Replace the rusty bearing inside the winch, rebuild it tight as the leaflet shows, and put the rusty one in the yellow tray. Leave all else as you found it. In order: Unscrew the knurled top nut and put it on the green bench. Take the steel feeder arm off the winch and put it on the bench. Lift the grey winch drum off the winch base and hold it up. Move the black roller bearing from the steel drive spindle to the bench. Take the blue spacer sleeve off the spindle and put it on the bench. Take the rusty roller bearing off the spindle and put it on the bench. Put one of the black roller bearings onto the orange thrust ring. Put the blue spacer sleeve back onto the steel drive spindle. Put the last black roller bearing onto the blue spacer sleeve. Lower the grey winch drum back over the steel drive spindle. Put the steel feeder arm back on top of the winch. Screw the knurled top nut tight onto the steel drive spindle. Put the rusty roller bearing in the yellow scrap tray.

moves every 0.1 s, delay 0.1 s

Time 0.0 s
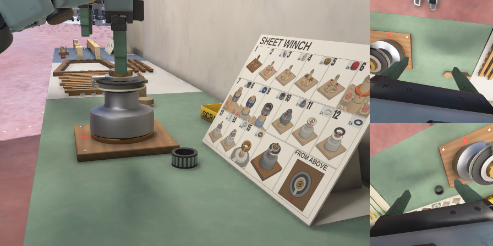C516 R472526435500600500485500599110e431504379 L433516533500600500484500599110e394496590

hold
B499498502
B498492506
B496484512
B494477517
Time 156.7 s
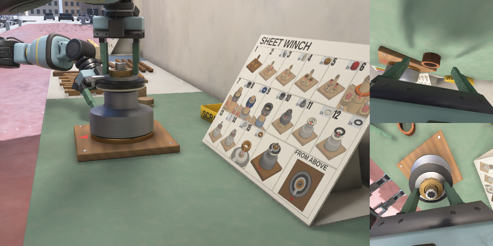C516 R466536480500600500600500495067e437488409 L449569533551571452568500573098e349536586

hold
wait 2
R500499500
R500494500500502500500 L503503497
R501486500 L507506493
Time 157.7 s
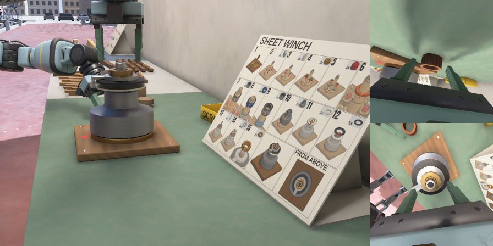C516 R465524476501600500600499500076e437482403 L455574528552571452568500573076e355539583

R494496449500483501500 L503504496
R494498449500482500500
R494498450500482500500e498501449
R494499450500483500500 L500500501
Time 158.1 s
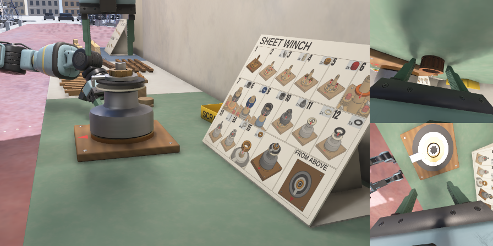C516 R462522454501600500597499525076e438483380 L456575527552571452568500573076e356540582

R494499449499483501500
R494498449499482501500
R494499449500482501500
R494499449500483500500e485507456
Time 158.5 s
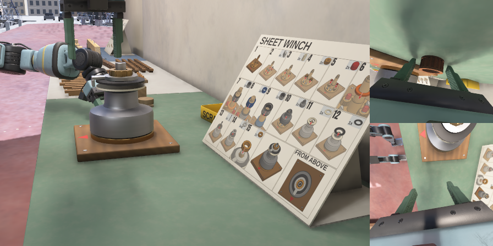C516 R460521432500600500587499550076e434487359 L456575527552571452568500573076e356540582

R495499451499484500500
R495498455499484501500
R496499465500487501500
R497499477500492500500
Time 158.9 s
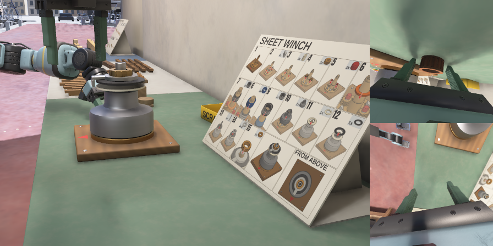C516 R457521411500600500572500570076e427490343 L456575527552571452568500573076e356540582

R499500489
hold
R500500500
hold
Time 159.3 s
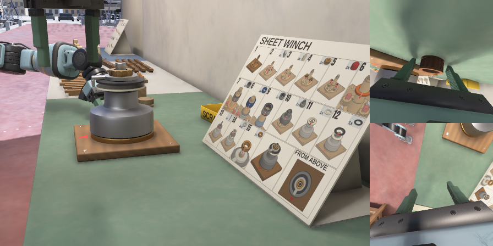C516 R457521407500600500568499573076e426491341 L456575527552571452568500573076e356540582

L500500500500500500460
L500500500500500500460
L500500500500500500460
L500500500500500500460
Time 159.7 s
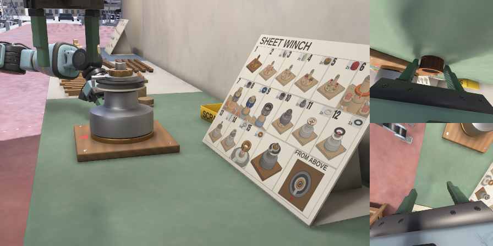C516 R457521407500600500569500573076e426491341 L456575527552571452568500573056e356540582

L500499500500500500490
R500500500500499500500 L500493500500498500490
L501484500500497500490
L503470499500494500500
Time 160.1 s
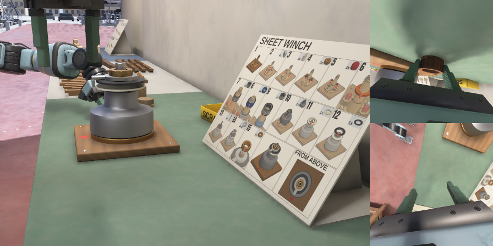C516 R457521407500600500568500573076e426491341 L456573527553571453567500574055e356539583

L507458498500490500500
L518456496500487500500
L531464492500486500500e531484489
L543477489500486500500
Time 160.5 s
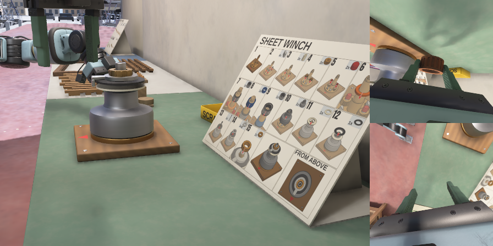C516 R456521407500600500568500573076e426491341 L462556526560571462554500584055e364532581

L548490487500487500500
L551498486500488500500
L551500487500489500500
L550502487500489499500
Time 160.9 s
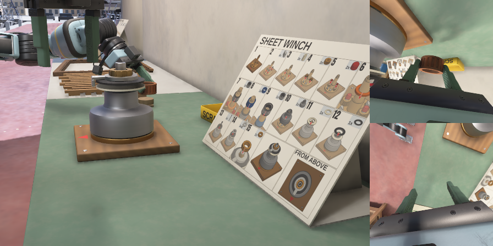C516 R457521407500600500568500573076e426491341 L483552520565571474537500593055e383530567

L547502487501489499500
L536502490501492500500
L523500494500495499500
L511501498500497499500
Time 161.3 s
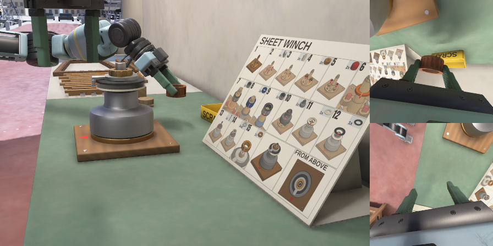C516 R457521407500600500568500573076e426491341 L501553515568571483524500597055e394528553

hold
hold
hold
hold
hold
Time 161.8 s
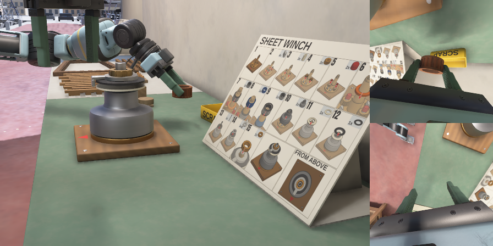C516 R457521407500600500568500573076e426491341 L503553515569571484522500597055e395528552

B507500500
B520500500
R503501501 B535500500
B547500500
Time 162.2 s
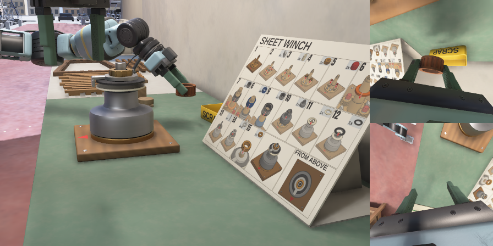C516 R463520409501600500568499573076e433491344 L510552517569570484522500597055e402528555

B555501500
B557501501
B556500501
B550500500
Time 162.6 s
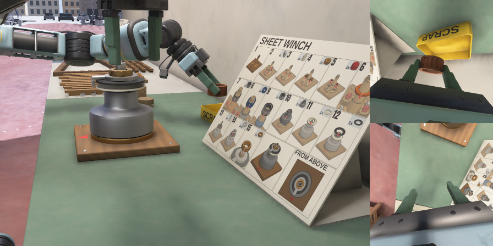C516 R488521417500600500568500574076e457491351 L534553525569571484522500598055e426528562

B540500500
B527500500
B512500500
hold
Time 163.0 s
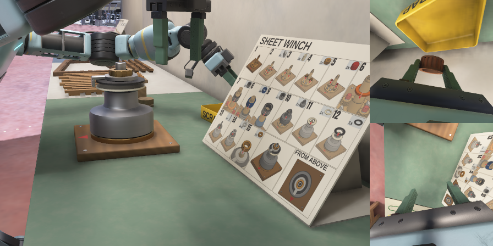C516 R501521421500600500568500573076e469491355 L547553529569571484522500598055e437528566

hold
hold
hold
hold
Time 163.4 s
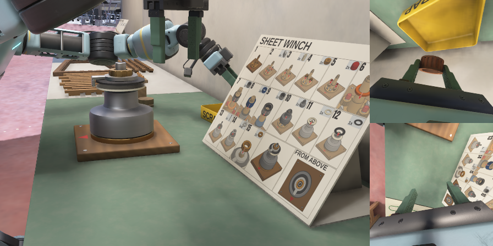C516 R500521420500600500568500573076e469491355 L545553529569571484522500598055e438528566

hold
hold
L495505502
L491513505
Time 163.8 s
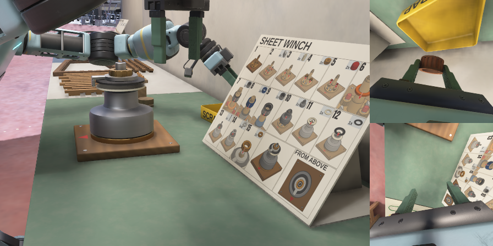C516 R500521420500600500568500573076e469491355 L545554529569571484522500598055e437529567

L488526507
L488537507
L492537504
L497532502
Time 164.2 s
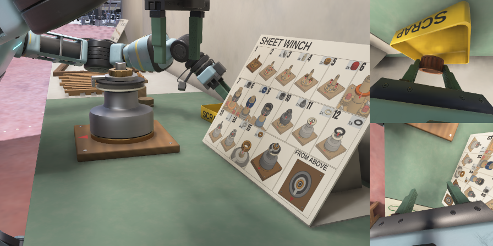C516 R500521420500600500568500573076e469491355 L540566532569571485522500598055e433535570

L500522500
L500514500
L499506500
hold
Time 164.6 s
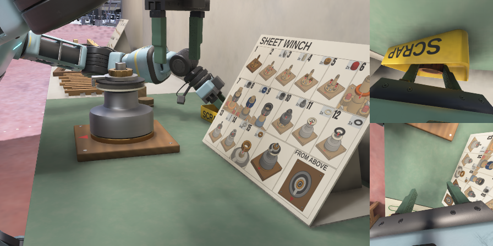C516 R500521420500600500568500573076e469491355 L540574532569570484522500598055e431541570

hold
hold
L501500500500500500521
hold
hold
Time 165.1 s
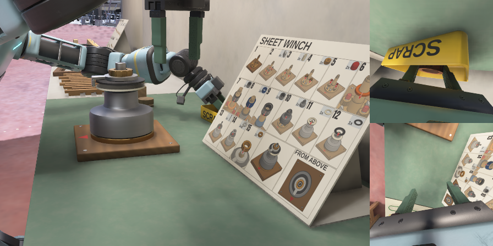C516 R500521420500600500568500573076e469491355 L540574532569571484522500598069e431541570

hold
L499497500
L498491500
L496481501e500488506
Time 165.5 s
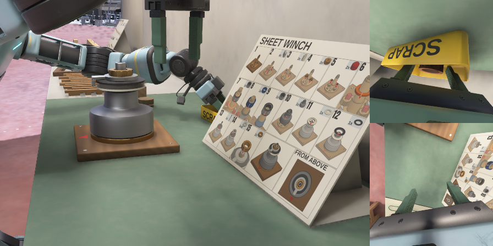C516 R500521420500600500568500573076e469491355 L540573532569571484522500597076e431540570

L493469502
L489461503
L485458503
L483458504
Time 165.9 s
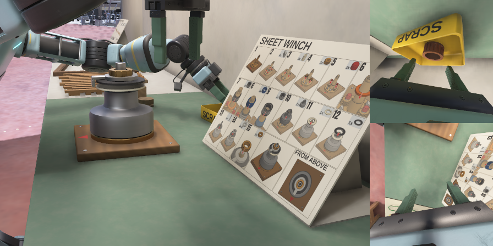C516 R500521420500600500568500573076e469491355 L537561532569570484522500598076e430535574

L482460504
L485469504
L490479503e495489508
L494489501e499491504
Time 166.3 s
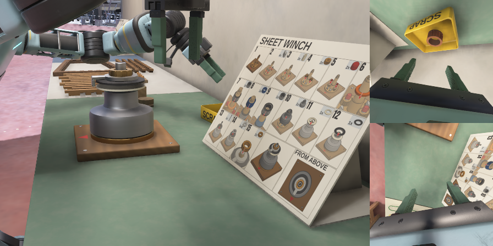C516 R500521420500600500568500573076e469491355 L530545534569570485522500598076e428528579

L498496500
hold
hold
L500500500
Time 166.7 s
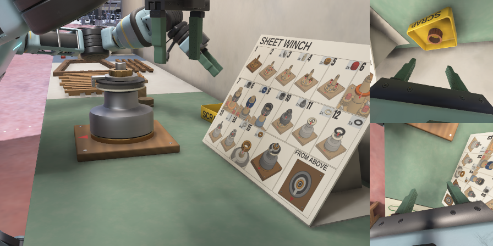C516 R500521420500600500568500573076e469491355 L528542534569571485522500598076e427526580

hold
hold
hold
hold
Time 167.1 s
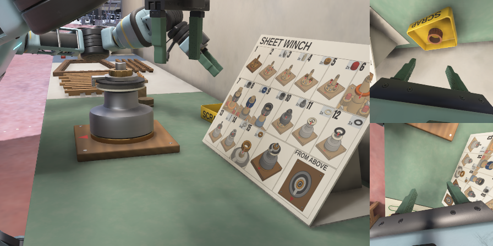C516 R500521420500600500568500573076e469491355 L528542534569571484522500598076e427526580

hold
hold
hold
hold
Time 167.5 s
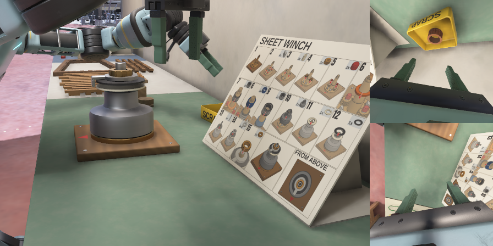C516 R500521420500600500568500573076e469491355 L528542534569571484522500598076e427526580

done
